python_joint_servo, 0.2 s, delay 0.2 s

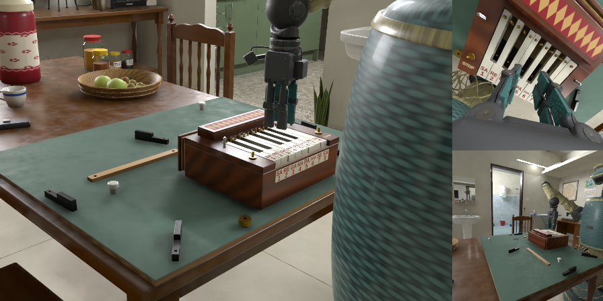R joints 149 44 38 137 116 62 52, 494 -184 166, 1 -1 -100, 28 -96 1, 34. Torso joints 506. Base. Camera -169 682 508, 64 -68 -36, -72 -70 3
arm.servo_j([2.594, 0.769, 0.670, 2.391, 2.020, 1.080, 0.899])
arm.gripper.move(0.034)
torso.move(0.506)
base.move(0.000, 0.000, 0.000)

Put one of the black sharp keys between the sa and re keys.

arm.servo_j([2.446, 0.595, 0.891, 2.374, 2.036, 1.045, 0.512])
